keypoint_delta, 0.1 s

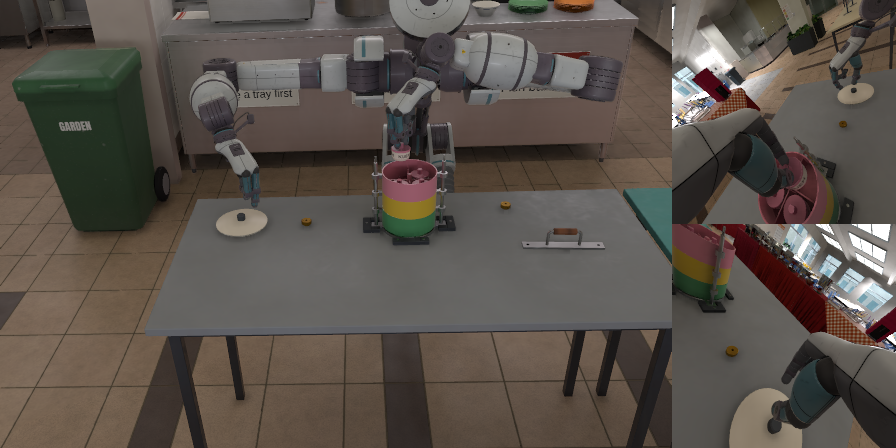R -282 905 1623, 3 100 -4, 48 -6 -87, 18, tips 21 31 153, 23 85 155, 9 54 92. L 146 748 1625, -3 100 -3, 66 4 75, 1, tips 22 -43 153, 24 -72 155, 9 -56 79. Camera 1001, -2 53 85, 100 4 0

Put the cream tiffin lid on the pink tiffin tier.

R474520508495501505498501497t500500500i500500500m500500500 L493511500495500495501500502t502490497i501510497m500501501
